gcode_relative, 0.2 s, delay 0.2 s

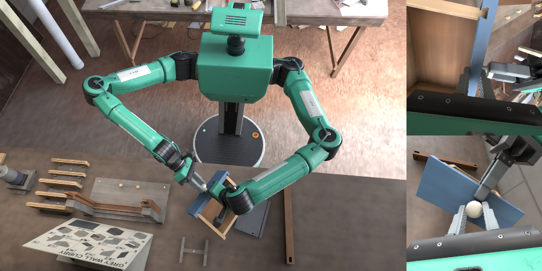R 617 -84 288, 41 72 -57, 83 -4 55, 30. L 640 -42 290, -28 -49 -83, -41 -72 56, 18. Base. Camera 899 13 1269, -46 -11 -88, -13 99 -5

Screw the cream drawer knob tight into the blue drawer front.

T1 G91 G1 X0.5 Y0.6 Z0.1 A1.3 B2.2 C-1.6 S0.0
T2 G91 G1 X-0.1 Y0.4 Z0.1 A0.0 B0.0 C0.0 S0.1
